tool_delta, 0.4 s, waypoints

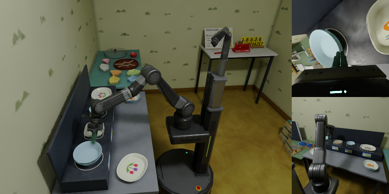R -328 890 894, -12 89 -44, 24 45 86, 2. Base. Camera 1055, -1 54 84, 100 1 0

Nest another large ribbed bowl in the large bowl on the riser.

R500501503500500500498 B500500500
